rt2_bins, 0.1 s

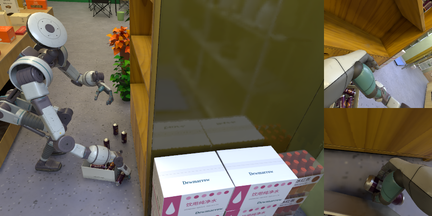R 679 -231 44, -32 23 -92, 86 -33 -38, 51, tips 21 22 153, 29 93 155, 6 94 155. L 527 -45 705, -25 -91 -34, -96 18 22, 72, tips 22 -12 153, 30 -104 155, 6 -104 154. Base. Camera 804 -1531 1657, 11 82 -56, 99 -8 7

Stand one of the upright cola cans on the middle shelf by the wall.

0 131 128 136 128 126 131 178 128 128 128 128 128 128 128 128 128 130 126 127 129 130 128 101 128 128 128 128 128 128 128 128 128 128 128 128
